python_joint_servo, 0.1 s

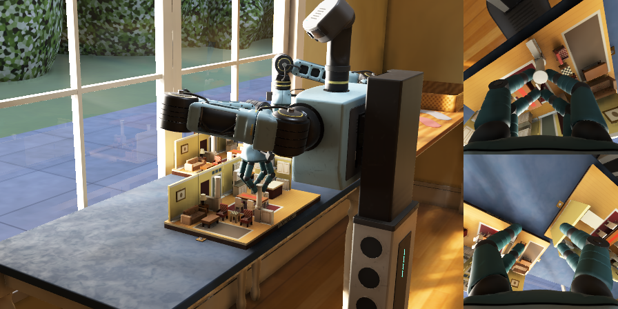R joints 86 81 -70 115 -84 104 94, 402 -361 200, 0 0 -100, -50 86 0, 57, tips 19 -36 131, 19 37 131, -19 36 131, -19 -36 131. L joints 98 22 -98 128 -87 82 165, 279 15 107, -1 1 -100, 51 86 0, 10, tips 18 12 130, 19 -14 131, -19 -6 128, -19 6 128. Torso joints 644. Base. Camera -562 1486 671, 51 -82 -27, -84 -54 1
right.servo_j([1.497, 1.416, -1.225, 2.003, -1.466, 1.816, 1.642])
right.gripper.move(0.057)
right.move_thumb(0.019, -0.036, 0.131)
right.move_index(0.019, 0.037, 0.131)
right.move_middle(-0.019, 0.036, 0.131)
right.move_ring(-0.019, -0.036, 0.131)
left.servo_j([1.707, 0.383, -1.708, 2.236, -1.511, 1.429, 2.880])
left.gripper.move(0.010)
left.move_thumb(0.018, 0.012, 0.130)
left.move_index(0.019, -0.014, 0.131)
left.move_middle(-0.019, -0.006, 0.128)
left.move_ring(-0.019, 0.006, 0.128)
torso.move(0.644)
base.move(0.000, 0.000, 0.000)

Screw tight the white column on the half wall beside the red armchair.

right.move_index(0.019, 0.036, 0.131)
right.move_middle(-0.019, 0.037, 0.131)
left.servo_j([1.706, 0.376, -1.706, 2.233, -1.509, 1.432, 2.841])
left.gripper.move(0.000)
left.move_thumb(0.018, 0.002, 0.126)
left.move_index(0.019, 0.002, 0.124)
left.move_middle(-0.019, 0.002, 0.124)
left.move_ring(-0.019, -0.002, 0.124)
